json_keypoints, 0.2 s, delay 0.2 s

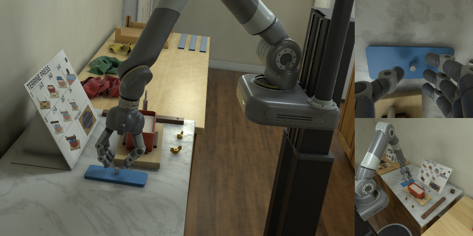R 546 211 907, 10 -2 -99, 98 -15 11, 31, tips 0 -28 176, 30 26 178, 0 26 178, -30 26 178. Base. Camera 500 1676 1654, -7 -92 -38, -99 4 11
{"arm": {"points": [533.4, 212.9, 1026.1, 520.9, 214.9, 904.1, 571.0, 207.0, 909.5], "thumb": [0.0, -28.5, 176.1], "index": [30.3, 26.2, 178.2], "middle": [0.0, 25.9, 177.6], "ring": [-30.3, 26.2, 177.6]}, "base": [0.0, 0.0, 0.000]}

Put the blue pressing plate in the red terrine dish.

{"arm": {"points": [533.8, 212.3, 1006.1, 526.5, 213.5, 884.6, 566.6, 207.2, 888.9], "thumb": [0.0, -22.5, 176.1], "index": [30.3, 21.2, 178.2], "middle": [0.0, 21.9, 178.6], "ring": [-30.3, 22.2, 178.6]}}
